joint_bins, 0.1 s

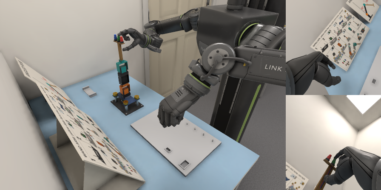R joints 62 54 -78 135 -44 -57 101, 513 -76 314, 90 37 -24, 22 10 97, 34, tips 12 11 104, 11 78 104, 5 37 62, -8 33 55, -18 33 50. L joints 130 82 -123 123 73 -65 44, 471 338 214, 0 0 -100, -100 0 0, 14, tips 13 -21 105, 13 -58 105, 6 -36 62, -8 -34 56, -18 -33 50. Torso joints 631. Base. Camera 634 656 557, -21 -79 -57, -96 29 -4

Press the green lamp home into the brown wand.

128 128 128 128 128 128 128 61 128 128 128 128 128 128 128 128 128 128 128 128 128 128 128 128 128 128 128 128 128 128 43 128 128 128 128 128 128 128 128 128 128 128 128 128 128 128 128 128 128 128
